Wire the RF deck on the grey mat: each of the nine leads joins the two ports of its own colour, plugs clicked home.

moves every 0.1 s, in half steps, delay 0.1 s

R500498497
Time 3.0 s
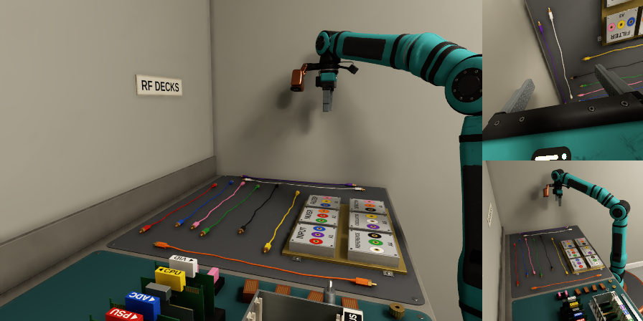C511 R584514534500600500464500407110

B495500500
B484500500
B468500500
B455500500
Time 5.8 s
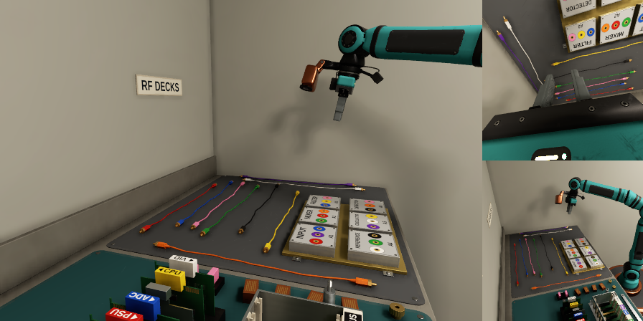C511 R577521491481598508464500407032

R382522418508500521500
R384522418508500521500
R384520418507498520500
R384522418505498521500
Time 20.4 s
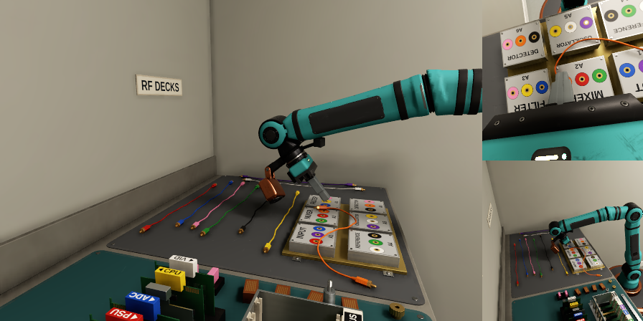C511 R563572453558578479465500406000

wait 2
R503502498
R503506498
R503508498
R503508498
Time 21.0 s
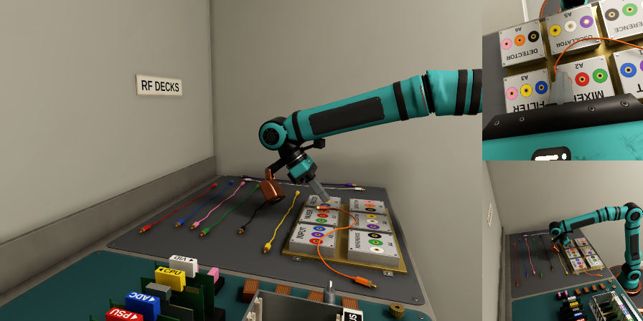C511 R563573453558578479465500406000

R503508498
R503508498
hold
hold
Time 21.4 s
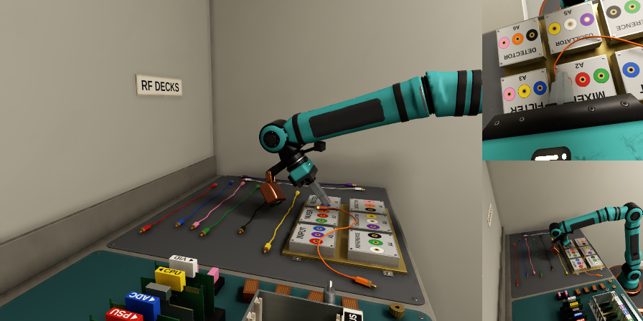C511 R564575453558578479465500406000

hold
hold
R503496498
hold
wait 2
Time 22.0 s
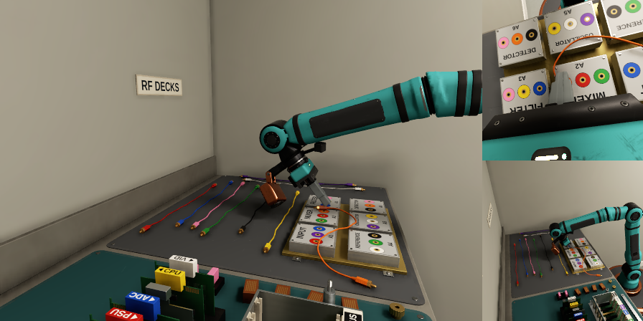C511 R564575453558578479465500406000

R502498499500500500521
hold
hold
hold
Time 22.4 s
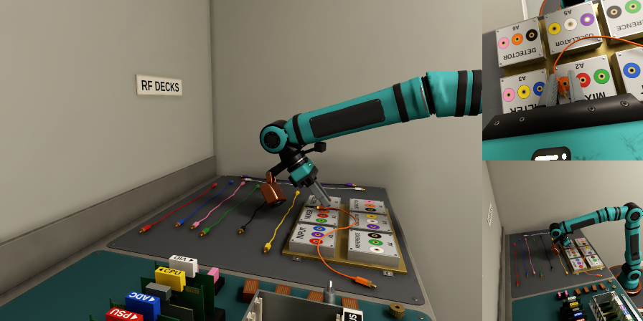C511 R564575453558578479465500406021

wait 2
R484476504
R464456511
R439448522502500506500
R425450526504500516500
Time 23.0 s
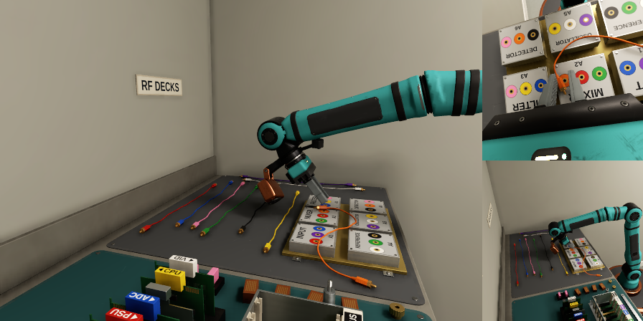C511 R561571454558578479465500406021

R439426522512500533500
R464398508517498547511
R491382474514480547500
R504390443508458536500
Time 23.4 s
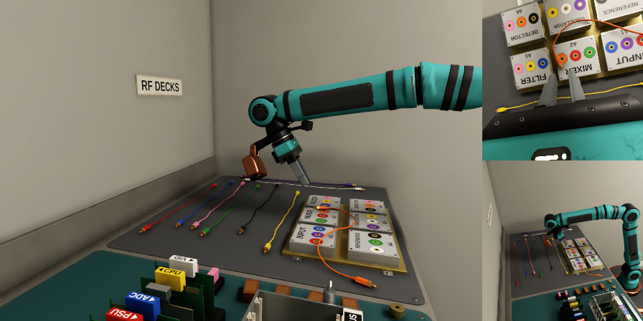C511 R550559458544589484466500406029

R509420420506442525500
R510448411502438523500
R513470415499436523500
R513482422498436524500
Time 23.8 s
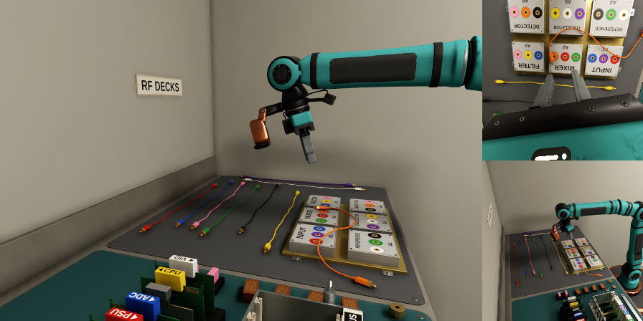C511 R551542444525597500502500400032

R511490430495436523500
R509494434490436524500
R509498437488436524500
R509498437486436522500
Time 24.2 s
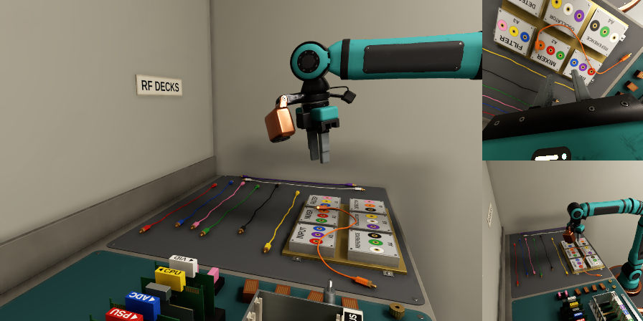C511 R552541432511599504539500408032

R509498437485436521500
R509498437483436517500
R509498437481436514500
R509496437479436512500
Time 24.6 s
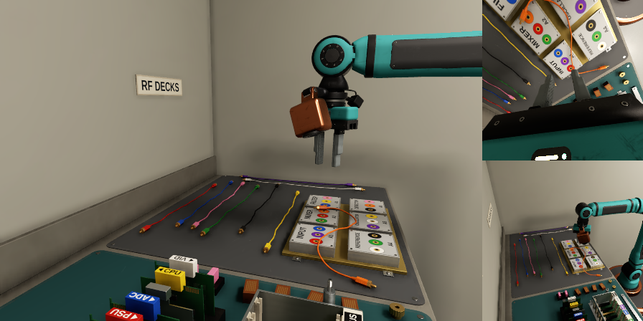C511 R553541420498600497573500432032

R509498437477436512500
R511498436475436510500
R512498437476436508500
R512496437476436505500
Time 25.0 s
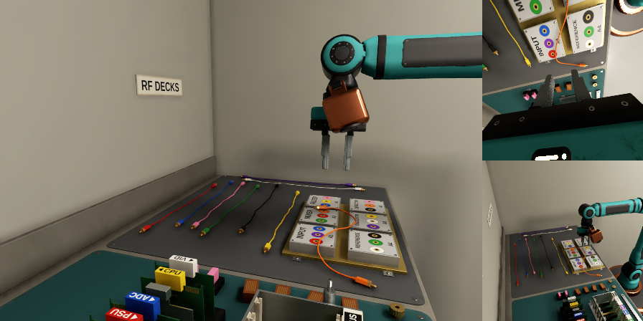C511 R554541408494598481595499468032

R512498437476436500500
R511502436474436499500
R510516439475434496500
R511532443475434493500
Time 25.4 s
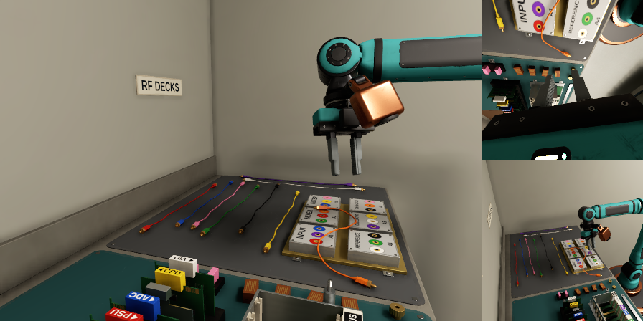C511 R556541397504594466600500510032

R509558447476436490500
R509582451479436488500
R510606456479436485500
R510614459482438486500
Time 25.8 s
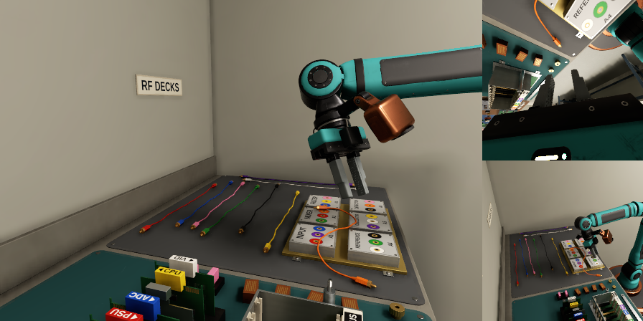C511 R557551386524587458587500550032

R508604467486450488500
R506580478490466490500
R506544488495482494500
R502518496
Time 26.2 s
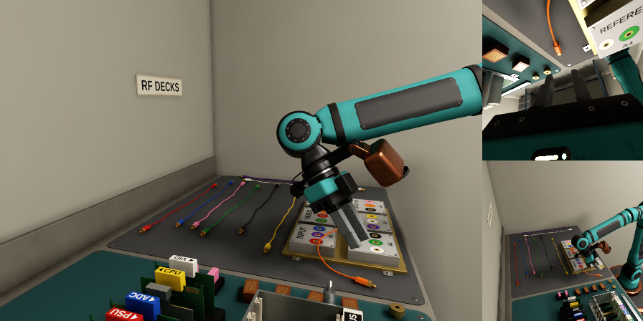C511 R559570380545580461565500576032

hold
R503498500
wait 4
R501496502
hold
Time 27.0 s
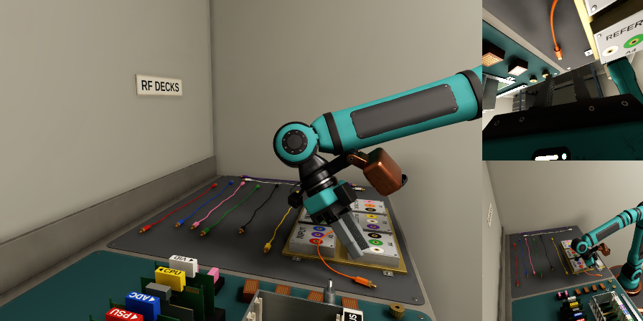C511 R559573379547580462563499578032

hold
R503498500
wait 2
R506550495495502496500
R510594490490506493500
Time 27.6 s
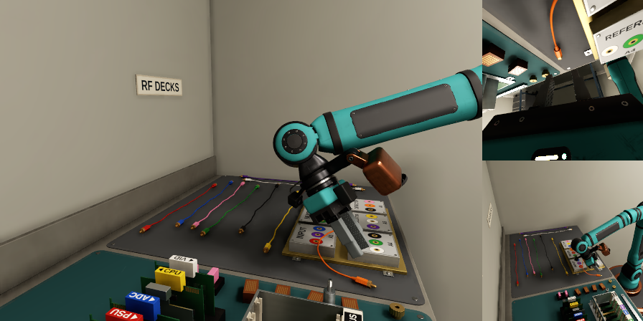C511 R559573380547580462563499578032

R509590491491506491500
R505548494495502496468
R503512498500500500500
hold
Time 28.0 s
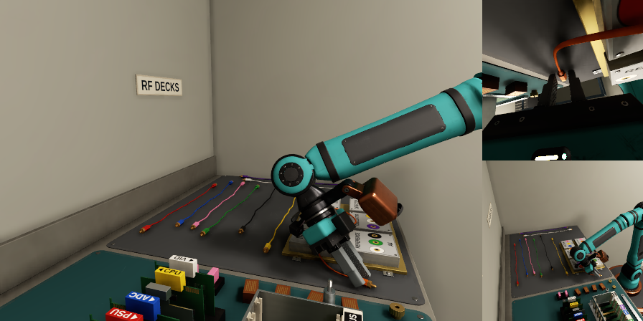C511 R560587378550575457565501576013

hold
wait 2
R505468504501512502500
R506436508504524505500
R511410515505544506500
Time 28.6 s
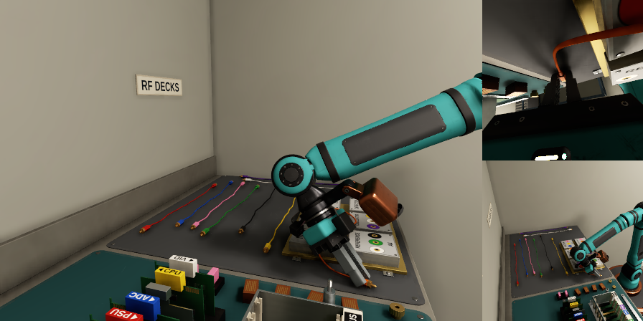C511 R560584378548576456568500573012

R514410522507558507500
R517418527509566506500
R517428530510568507500
R517436530512570506500
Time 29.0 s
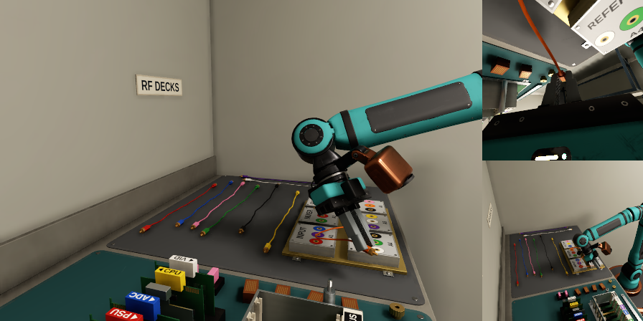C511 R562570382530580447587500549012

R517438530512570503500
R518438529511570502500
R517440530513568501500
R518442532513568501500
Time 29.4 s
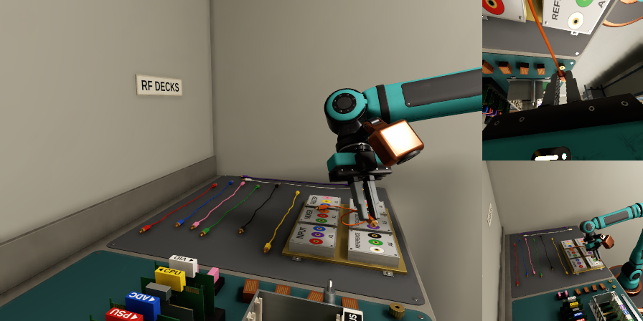C511 R565559387503584446600500505012

R518446532513568498500
R518458532512570496500
R518470532512570496500
R519484533511568495500
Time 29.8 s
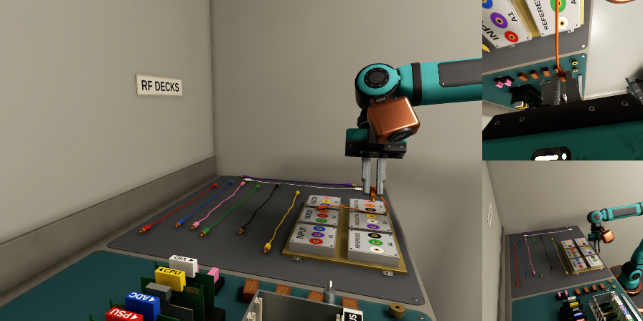C511 R568549393482588457592499461012

R522490534510568493500
R521496536510568490500
R521498536510568490500
R520500535509570491500
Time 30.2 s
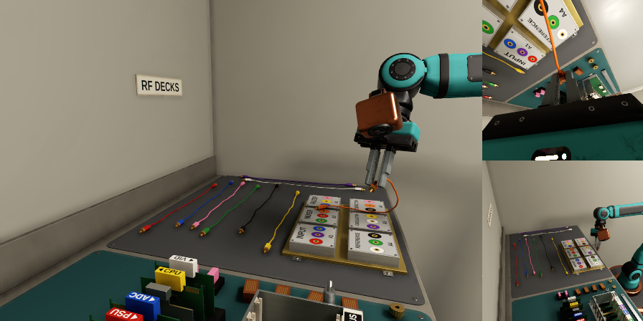C511 R571547400471592473566499425012

R522498534507570490500
R522498534505568489500
R520498535503568488500
R521498536502568486500
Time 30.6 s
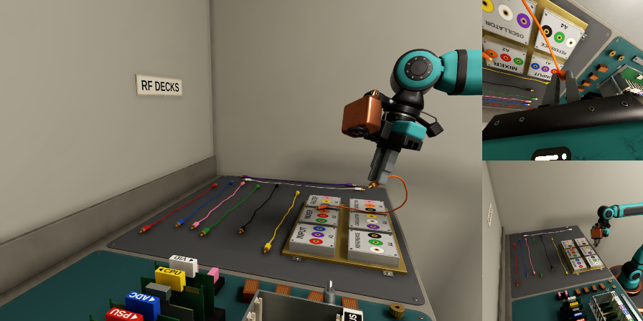C511 R575547406469595491527499404012

R523498535501570487500
R523498535499570488500
R522498534499570488500
R522498534498568487500
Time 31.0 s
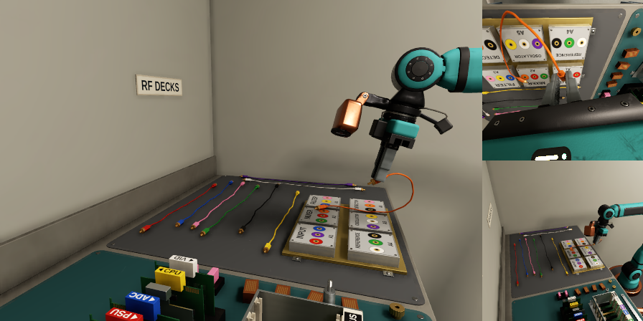C511 R579547413476597503482499402012

R522498534495568486500
R522500534493568487500
R522498534493568490500
R522498534491568491500
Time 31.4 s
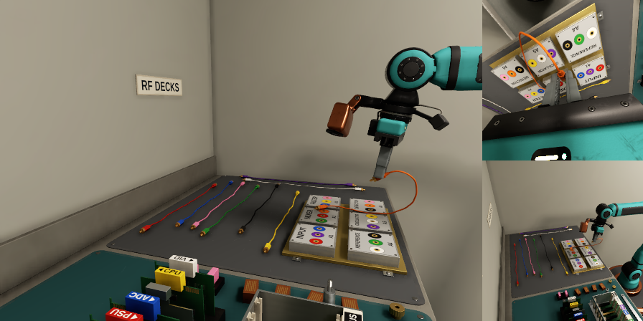C511 R583547420487599508441499419012

R522498534491570491500
R522500534490570493500
R522498534490568493500
R523498532488568494500
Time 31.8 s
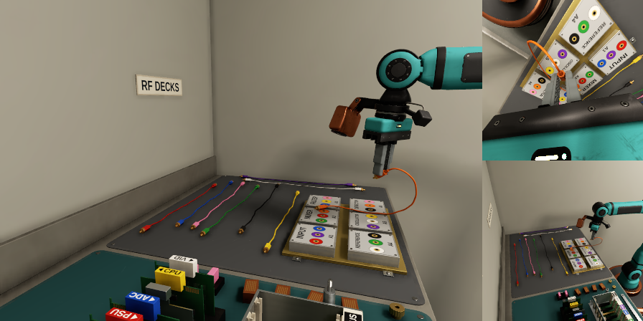C511 R586547426496600506411499454012

R522498534488568497500
R520498535487568499500
R522498534487568499500
R522498534487568499500
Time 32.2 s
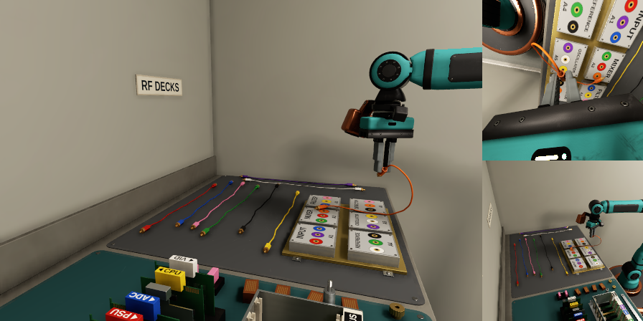C511 R590547433499600499400499497012

R521498532488568501500
R519498533490568503500
R521498532489568505500
R522498534490568507500
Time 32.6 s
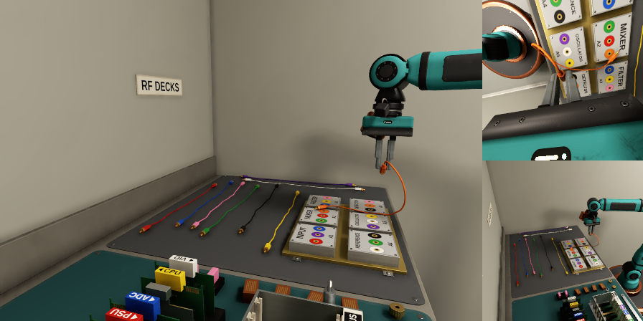C511 R594547439496600491409500541012

R522498534490568507500
R520498535491568509500
R520500535491568509500
R521506536494568509500
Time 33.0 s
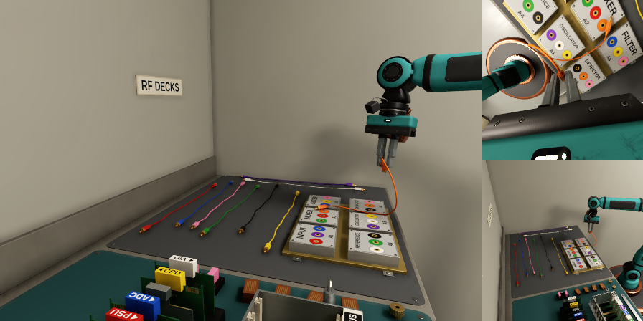C511 R597547445486598488436500576012

R522514538495570511500
R524526544497570512500
R528536546497568512500
R526540543500558510500
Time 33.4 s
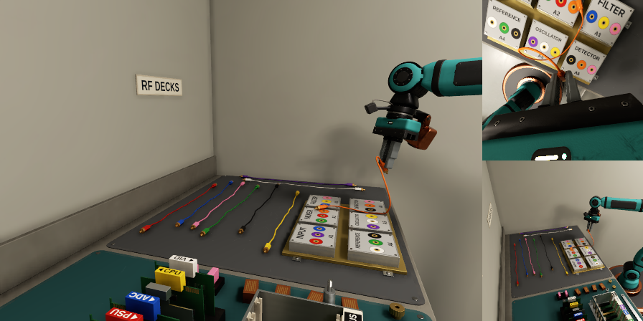C511 R602551454474596495481500598012

R522538534500546507500
R512524521501528504500
hold
R503500500
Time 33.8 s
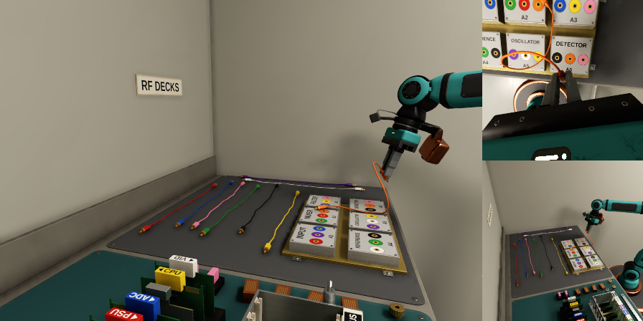C511 R605557460469595502507501600012

hold
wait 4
R500498497
hold
hold
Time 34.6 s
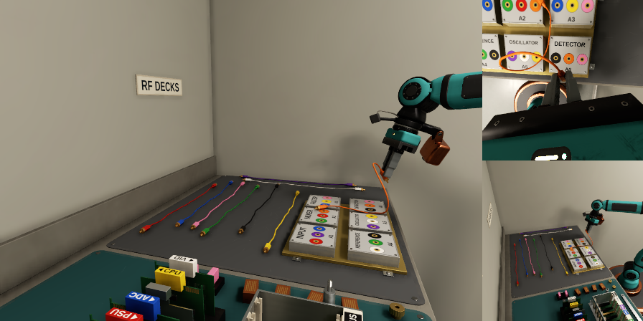C511 R605557460469595502508501600012

hold
R495498506502500516500
R488500511501500536500
R481500514502502550500
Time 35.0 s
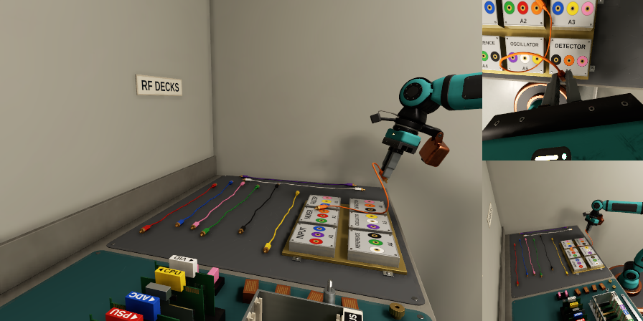C511 R604558461460592502508501600012

R479502515502502558500
R477508516505502558500
R481520518504502554500
R489548513504502536500
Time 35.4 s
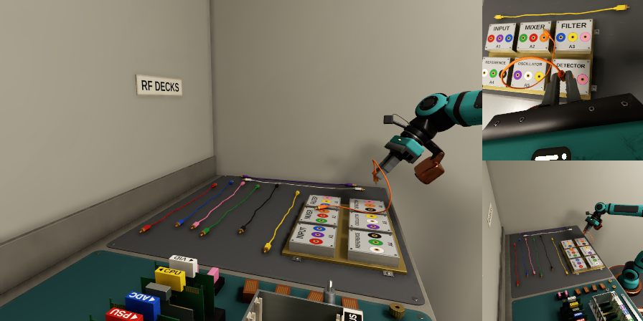C511 R600559463433574504508502600012

R496572508
R500574500
R502556499498500501500
R503536498
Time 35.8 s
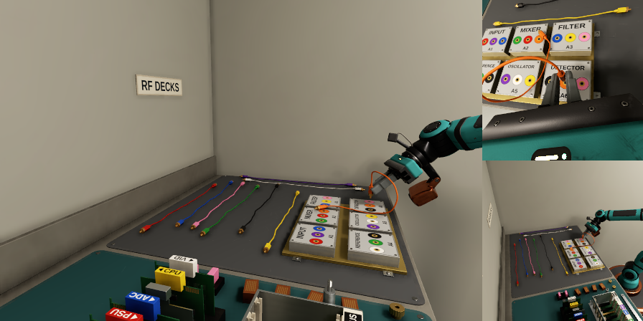C511 R599571465425566505508501600012

R502526499500500500500
R500520500
R499520498
R498522501
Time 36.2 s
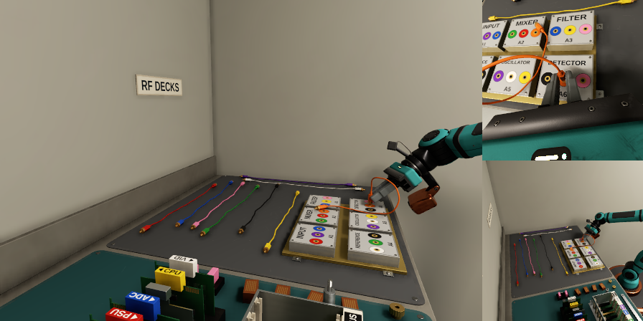C511 R599576464424565505508502600012

R496526501
R496526501
hold
hold
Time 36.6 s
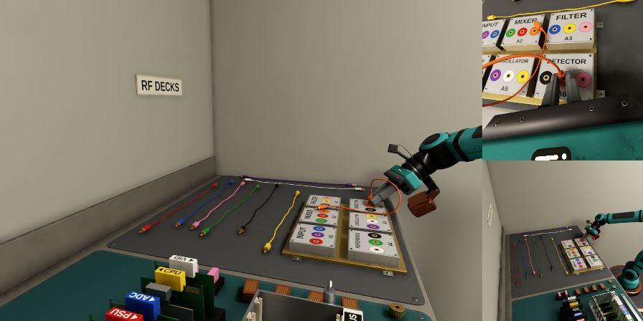C511 R599578465423564506508501600012

R500508500
R503498500
R503496500
hold
hold
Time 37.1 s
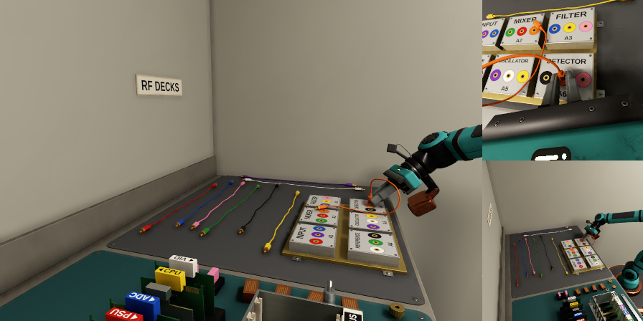C511 R599578465425565505508502600012

R503496500500500500510
R504496499500500500509
hold
hold
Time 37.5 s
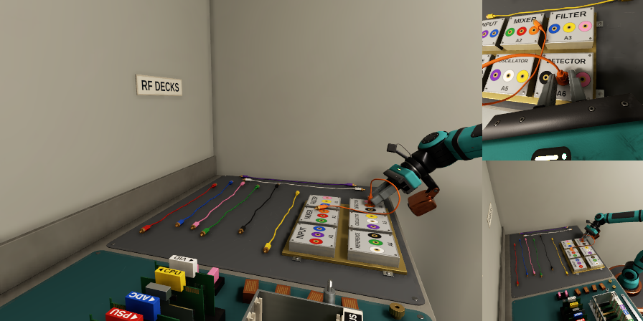C511 R599577465425566505508502600021

hold
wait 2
R518476497
R541456495
R567448491500500493500
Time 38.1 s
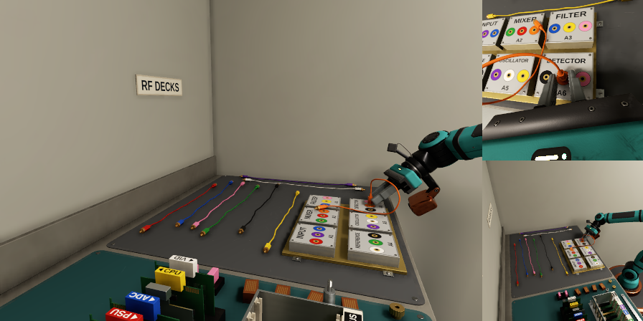C511 R600577465425566505508502600021

R580448492499500481500
R564426493496500464500
R539400499495498449511
R496384518498490450500
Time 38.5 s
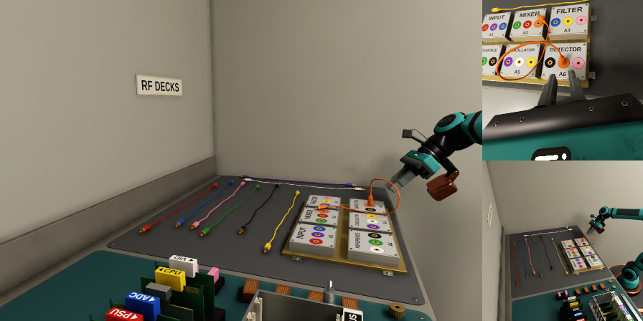C511 R612566463432573504508502600021

R462386540498480457500
R428410561500470458500
R412436573501464453500
R407462577505460449500
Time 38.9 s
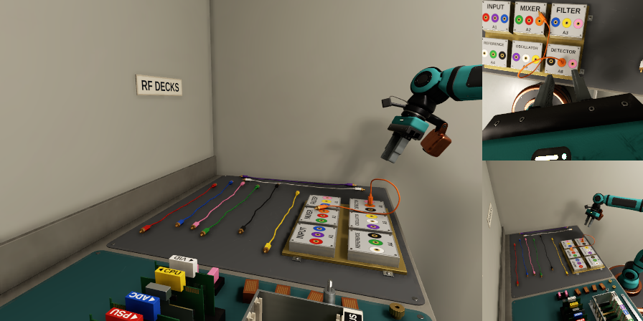C511 R606544470461592497496502600032

R412480573510458446500
R417492567514456448500
R419496566517454448500
R421498564521454450500
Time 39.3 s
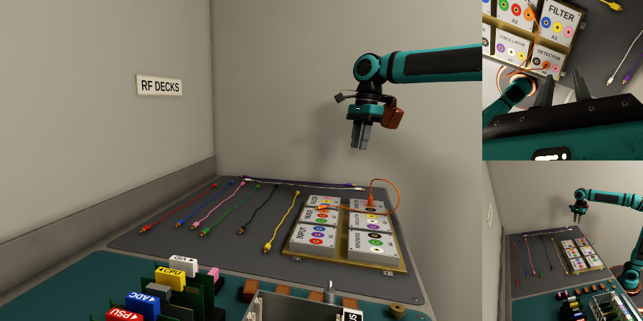C511 R592541483491600496473502596032

R421498564527456451500
R421498562531456453500
R421500562532456455500
R422508563536456457500
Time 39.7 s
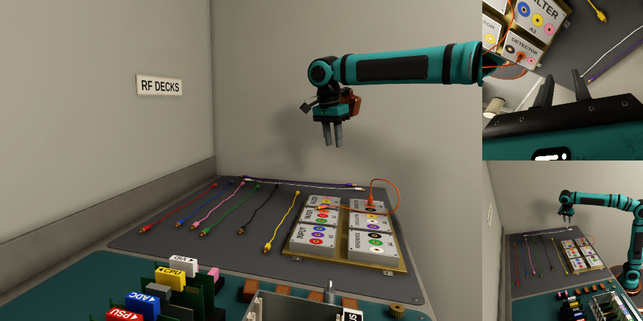C511 R577541495522597513447501585032

R424522562538456460500
R432554556542456465500
R439586549541458468500
R450616541537462473500
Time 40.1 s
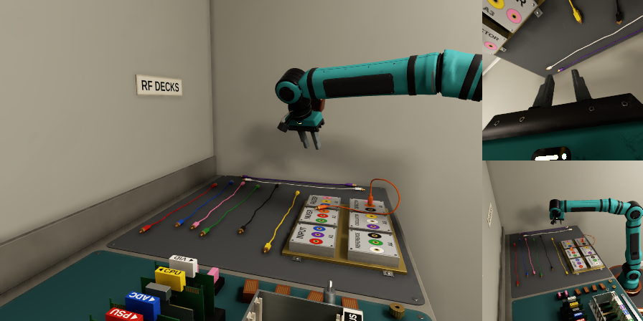C511 R563545507539582542426501567032

R459626532532468479500
R471612521525474487500
R479586512519482492500
R491548504
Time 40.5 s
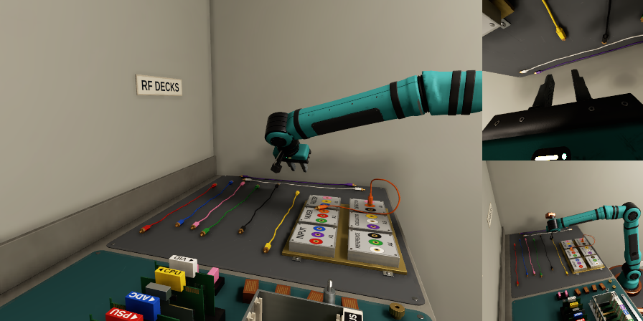C511 R555567514539565566413501550032

R498520501504496499500
hold
hold
hold
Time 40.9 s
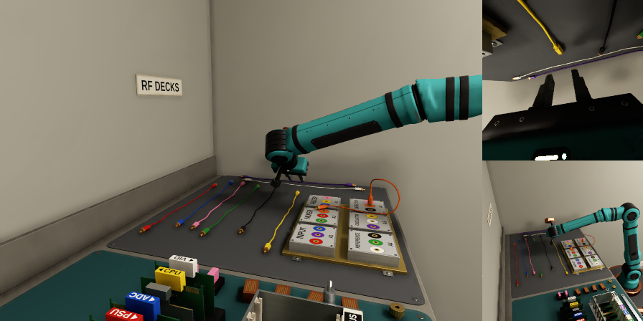C511 R554573515537561571411500546032

R506546508498500501500
R509588516
R508586514498502501500
R504546505498500501468
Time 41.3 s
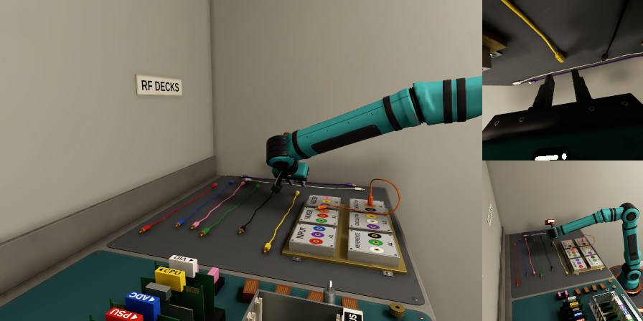C511 R555581517536561570411500546032

hold
hold
R502498499
hold
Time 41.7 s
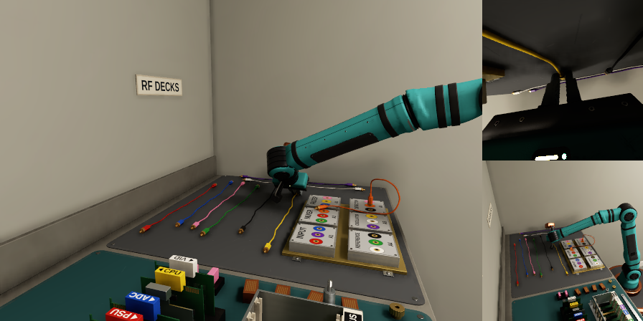C511 R555587518536562570411500546012

hold
R502468496495494504500
R501436492489484505500
R506406484477468509500
R507398475468454511500
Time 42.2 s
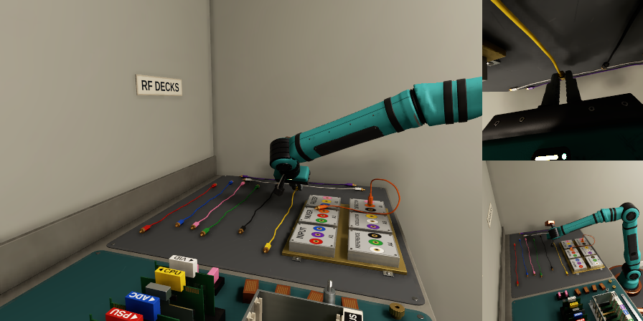C511 R555580517531566569409500540012

R508404470462446512500
R507414465460444509500
R508424467459444505500
R509428464458444500500
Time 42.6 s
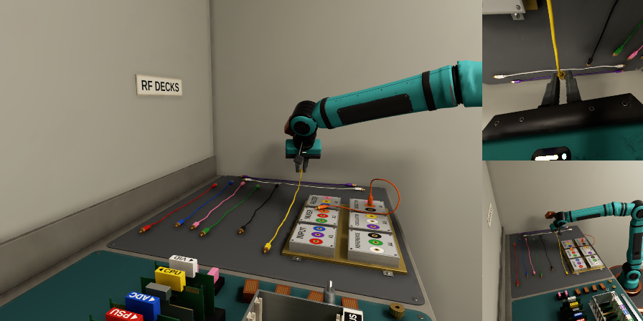C511 R556563512505583556400501508012

R510436463459446498500
R511446460458446493500
R511466457459444490500
R513480456460444485500
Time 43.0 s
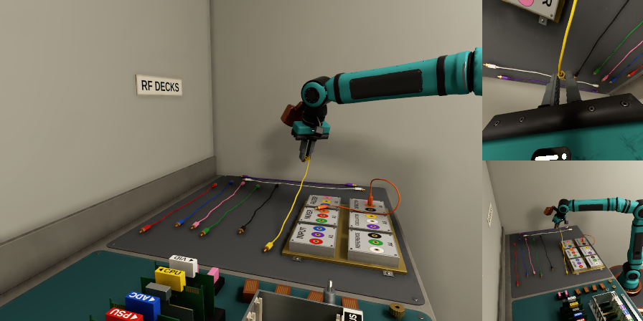C511 R558552505491595531404500472012

R513492453462444481500
R515498452464444477500
R515500450466444473500
R517502448467446472500
